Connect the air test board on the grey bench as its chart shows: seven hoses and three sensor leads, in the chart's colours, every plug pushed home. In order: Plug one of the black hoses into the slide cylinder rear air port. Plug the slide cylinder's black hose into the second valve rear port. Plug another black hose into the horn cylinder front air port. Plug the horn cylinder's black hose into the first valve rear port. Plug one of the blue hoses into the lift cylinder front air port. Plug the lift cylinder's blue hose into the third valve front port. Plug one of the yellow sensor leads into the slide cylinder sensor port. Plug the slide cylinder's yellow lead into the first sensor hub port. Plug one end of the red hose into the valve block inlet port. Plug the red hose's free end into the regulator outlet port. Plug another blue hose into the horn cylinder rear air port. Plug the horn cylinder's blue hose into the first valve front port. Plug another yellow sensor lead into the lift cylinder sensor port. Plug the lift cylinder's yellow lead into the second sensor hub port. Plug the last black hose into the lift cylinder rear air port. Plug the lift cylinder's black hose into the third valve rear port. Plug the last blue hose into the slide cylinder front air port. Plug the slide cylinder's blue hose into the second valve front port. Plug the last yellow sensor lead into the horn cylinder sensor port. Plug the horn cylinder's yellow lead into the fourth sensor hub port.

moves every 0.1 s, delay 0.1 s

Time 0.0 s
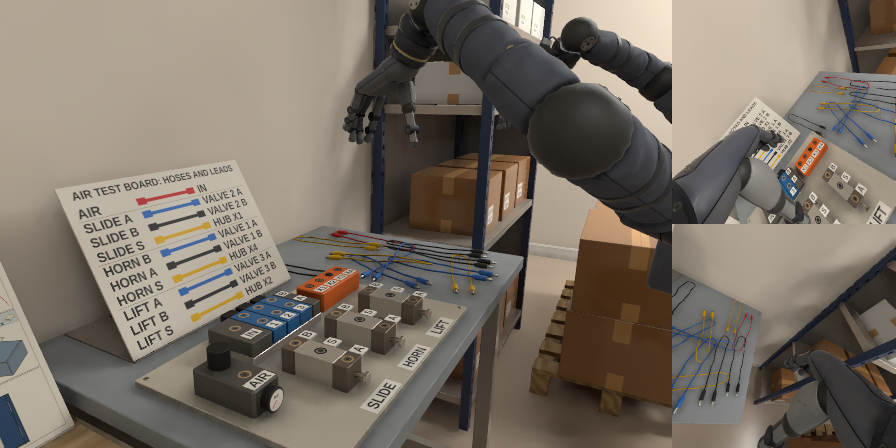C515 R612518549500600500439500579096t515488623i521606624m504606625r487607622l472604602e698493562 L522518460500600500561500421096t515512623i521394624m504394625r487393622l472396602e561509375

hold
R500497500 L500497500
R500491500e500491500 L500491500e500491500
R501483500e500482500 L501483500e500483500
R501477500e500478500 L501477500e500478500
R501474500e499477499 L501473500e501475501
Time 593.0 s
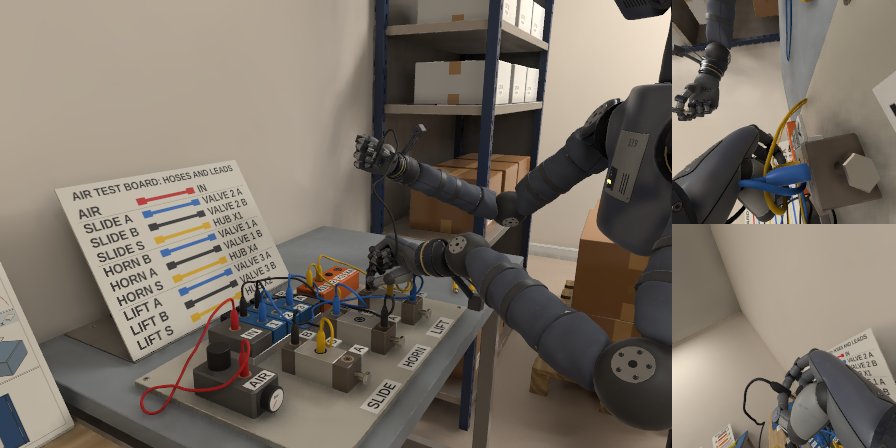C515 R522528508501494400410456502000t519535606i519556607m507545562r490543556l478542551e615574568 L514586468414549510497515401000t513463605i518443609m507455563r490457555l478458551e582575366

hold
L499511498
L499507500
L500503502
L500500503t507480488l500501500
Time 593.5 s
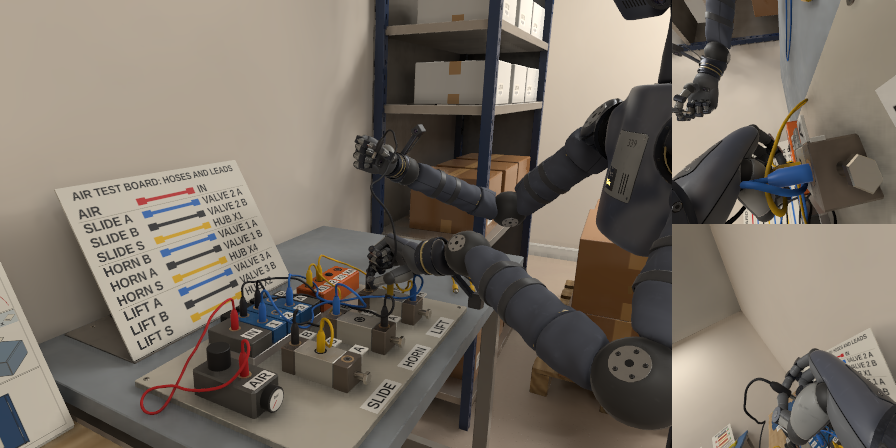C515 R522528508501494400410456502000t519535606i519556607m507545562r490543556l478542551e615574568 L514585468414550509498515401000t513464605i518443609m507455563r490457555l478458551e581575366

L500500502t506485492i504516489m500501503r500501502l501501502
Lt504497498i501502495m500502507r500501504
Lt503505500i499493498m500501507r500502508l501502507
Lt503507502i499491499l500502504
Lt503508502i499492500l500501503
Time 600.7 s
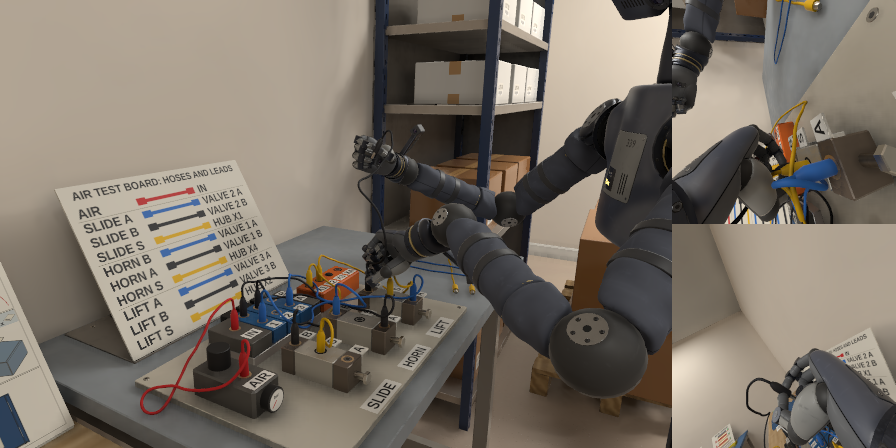C515 R521528508501494400410456502000t518535606i519556607m507545562r490543556l478542551e615574568 L514586469424564500499499400000t517464606i519443609m506455562r490457555l477458550e571568370

Lm500500501r500500501
L501498500
L501497501
hold
hold
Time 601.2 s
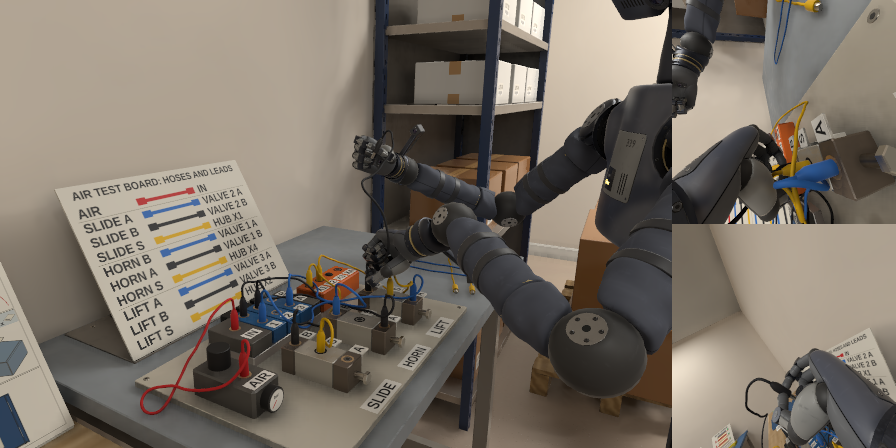C515 R521528508500494400410456502000t518535606i519556607m507545562r490543556l478542551e615574568 L514586469424564500499499400001t517465606i518444609m506454562r490457556l478458550e571568371

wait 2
L501500500
L501501500
Lt501493496i501507495m500501503r500501502l500501501
Lt501501499i500498498m500501506r500501503l501501503
Lt500506501i499492498m500502506r500502508l501502507
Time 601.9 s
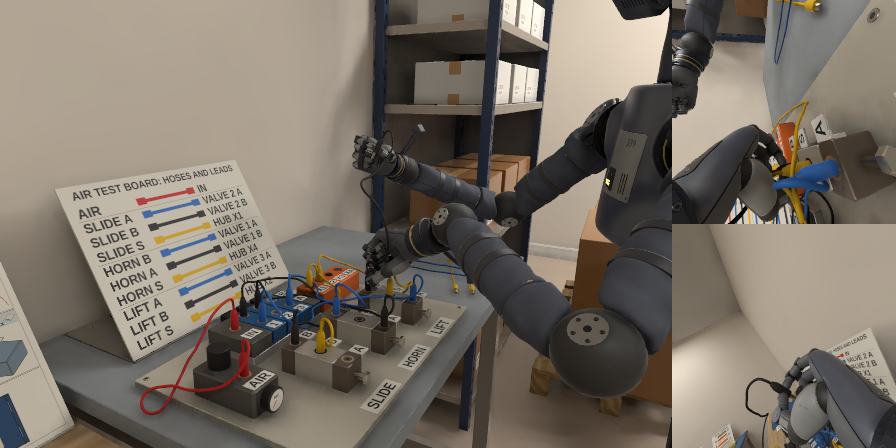C515 R521528508500494400410456502000t518535606i519556607m507545562r490543556l478542551e615574568 L514586469423564500499499400001t517465606i518444609m506455563r490457556l478458551e571568371

Lt501507501i499491499m500501508r500501505l501502505
Lt500507501l500501503
L500502500m500500505r500500503l500500502
Lr500500504l500500502
Rt501518491i505481485 L500501500i500501500r500500505
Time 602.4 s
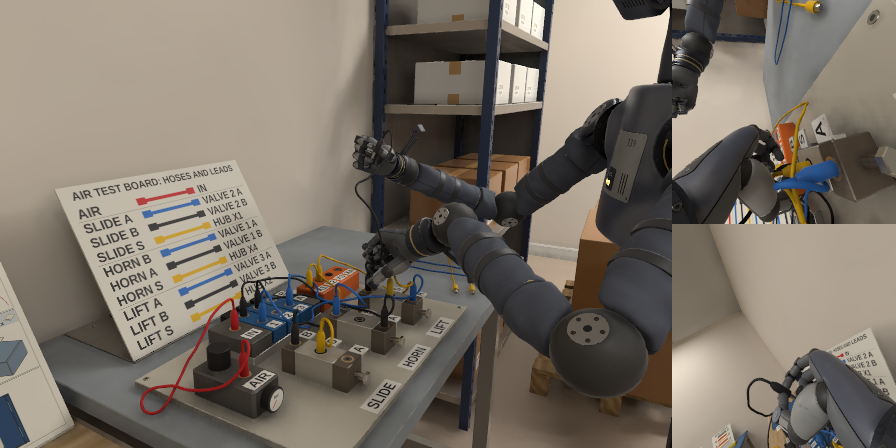C515 R522528508500494400410456502000t518535606i519556607m507545562r490543556l478542551e615574568 L514586469423564500499499400012t517473607i517434608m506457573r490459562l478461557e571568371

L503498500500500495500i500501500r500501505l500500501
L505495500500500490500t501499499r500501505l501500501
L505494501500500487500
L506493501500500486500t500498500
L508490501500500485500r500500501
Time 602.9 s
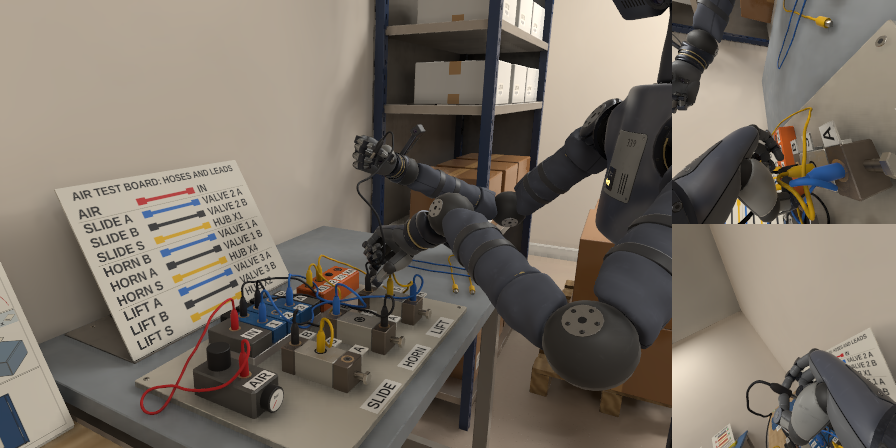C515 R522528508500494400410456502000t517536606i519556607m507545562r490543556l478542551e615574568 L516585469432574500499499400012t518473606i517435608m506457574r490460569l479461559e569565371

L511487502500500484500r500499498
L515479505500500483500r500499497
L517470508500501484500t500501500i500499500
L512459508500506490500r500500498
L506452507500511497500
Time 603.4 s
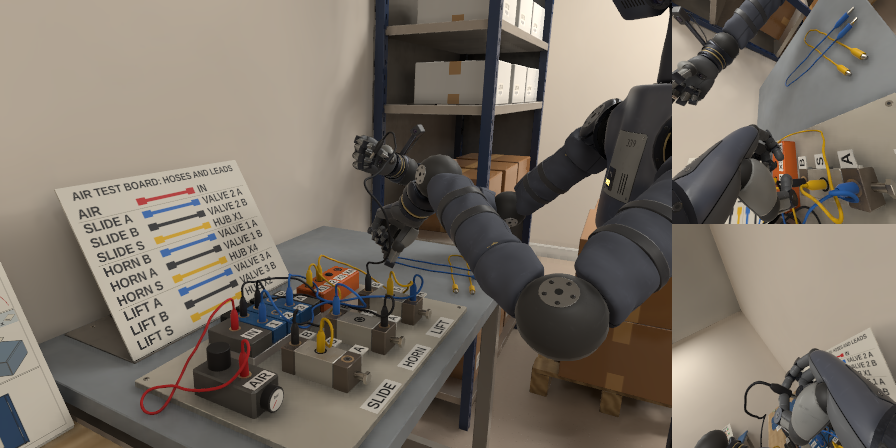C515 R521528508500494400410456502000t516536606i519556607m507545562r490543556l478542551e615574568 L524575471457590500498500400011t517471607i517435608m506457574r490459567l479461559e562558376

L501449506500513502500
L499449505500515505500
L498449505500516507500
L498452505500516507500
L498460505500516507500
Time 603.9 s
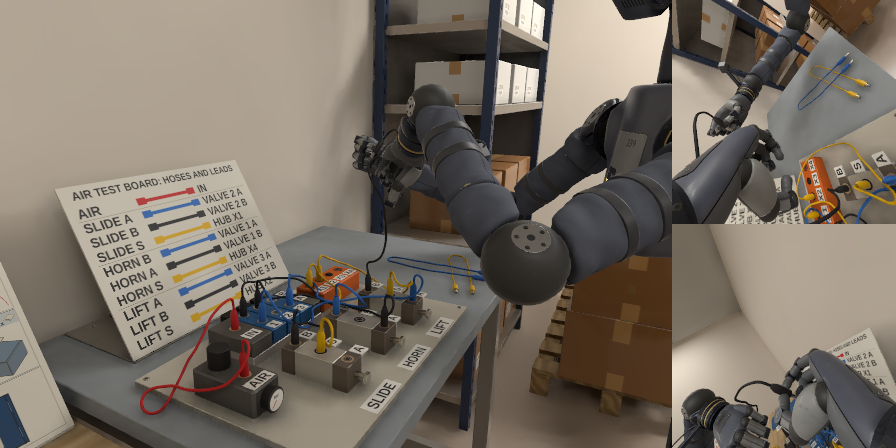C515 R521528508500494400410456502000t516535606i519555607m507545562r490543556l478542551e615574568 L525548475455588512472498404012t517472607i517434608m506457574r490460566l479461559e553544382

L497468505500516507500
L497478505500516507500
L497486505500516507500
L498491506500517507500
Rt505518490 L498494506500517507500
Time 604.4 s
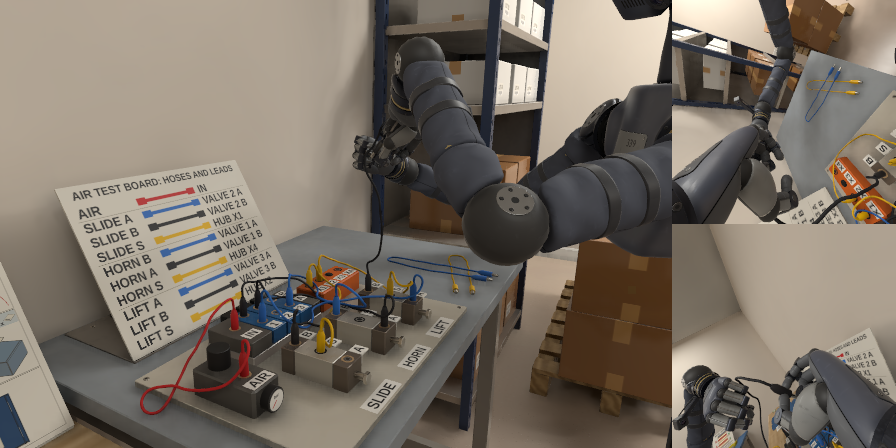C515 R521528508500494400410456502000t516535606i519555607m507545562r490543556l478542551e615574568 L524532478449582527445493417012t517472607i517434608m506457574r490460566l479461559e549536387

L497495505500516507500
L497494505500516507500
L498494505501516507500
L498494505501516507500
L497494506500517507500
